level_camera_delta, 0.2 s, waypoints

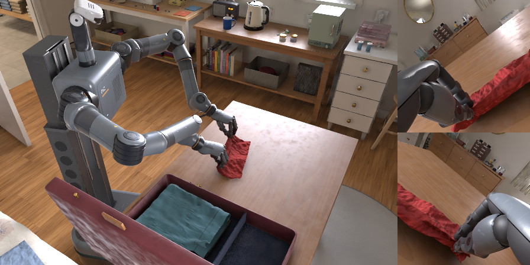R 81 991 1056, 28 96 4, 94 -27 -21, 0, tips 16 37 125, 24 51 125, 6 50 126, -13 47 121. L 135 992 1241, 33 94 -12, -88 35 33, 0, tips 16 -38 125, 24 -51 125, 6 -50 124, -13 -47 121. Base. Camera 1054, -1 62 79, 100 2 0

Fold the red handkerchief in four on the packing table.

R480520510500500507501t504527490i499490495m500491496r500501501 L480520510502500505501t503476491i499514495m500505498r500500500 B500500500
